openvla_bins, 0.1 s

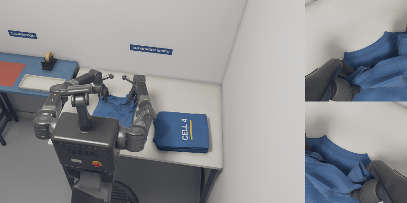R -167 13 2090, -38 90 19, 8 -18 98, 0, tips 15 36 125, 24 51 126, 5 52 126, -13 49 122, -27 50 109. L -322 -3 2096, 16 97 16, -8 17 -98, 0, tips 14 -45 122, 23 -55 126, 4 -55 125, -13 -50 122, -27 -52 109. Base. Camera 2444, 4 -65 -76

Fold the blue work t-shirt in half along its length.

128 127 128 129 128 128 5 128 123 130 128 131 129 128 130 129 128 129 128 128 129 128 128 128 128 129 129 128 12 127 133 129 128 125 129 128 126 128 128 127 128 128 127 128 128 128 128
